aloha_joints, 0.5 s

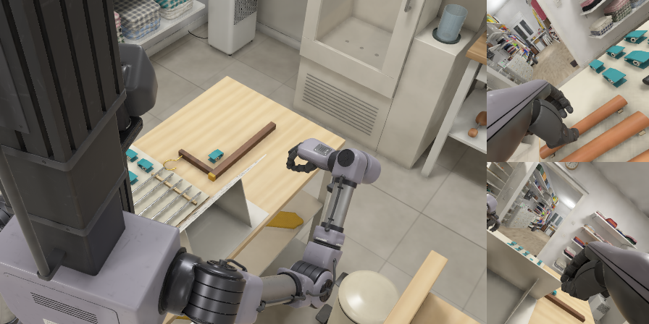R joints 39 27 88 87 -90 -49, 601 -250 1142, 17 47 -87, 29 82 50, 0, tips 13 42 124, 21 52 125, 5 51 125, -12 41 60, -27 38 55. L joints -24 2 119 -33 -83 72, 286 377 868, 1 0 -100, -35 -94 0, 28, tips 15 -25 125, 22 -69 125, 5 -68 125, -11 -40 66, -27 -37 60. Torso joints 533. Base. Camera -426 -385 2231, 66 18 -73, 32 -95 5
[-0.423, 0.042, 2.081, -0.575, -1.440, 1.254, 0.29, 0.015, -0.025, 0.125, 0.022, -0.069, 0.125, 0.005, -0.068, 0.125, -0.011, -0.040, 0.066, -0.027, -0.037, 0.060, 0.683, 0.477, 1.534, 1.520, -1.572, -0.858, 0.00, 0.013, 0.042, 0.124, 0.021, 0.052, 0.125, 0.005, 0.051, 0.125, -0.012, 0.041, 0.060, -0.027, 0.038, 0.055, 0.533, 0.000, 0.000, 0.000]

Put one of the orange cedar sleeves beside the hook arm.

[-0.419, 0.038, 1.948, -0.590, -1.341, 1.324, 0.29, 0.015, -0.025, 0.125, 0.022, -0.069, 0.125, 0.005, -0.068, 0.125, -0.011, -0.040, 0.067, -0.027, -0.037, 0.059, 0.682, 0.477, 1.534, 1.520, -1.572, -0.857, 0.00, 0.013, 0.045, 0.123, 0.021, 0.052, 0.124, 0.005, 0.049, 0.125, -0.011, 0.041, 0.061, -0.027, 0.038, 0.055, 0.534, 0.000, 0.000, 0.000]
